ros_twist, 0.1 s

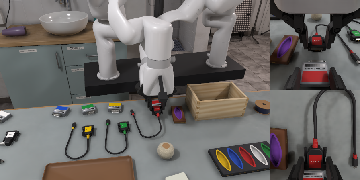R 560 -197 55, 2 0 -100, -12 -99 0, 38. L 484 -184 26, 89 -11 -44, -12 -99 0, 49. Camera 1184 -397 515, -83 16 -53, 20 98 -1

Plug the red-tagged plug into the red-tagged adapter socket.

right_twist: {linear: {x: -0.003, y: -0.003, z: -0.007}, angular: {x: 0.00, y: 0.00, z: 0.00}}
right_gripper: {position: 0.000}
left_twist: {linear: {x: 0.000, y: 0.000, z: 0.000}, angular: {x: 0.00, y: 0.00, z: 0.00}}
left_gripper: {position: 0.040}
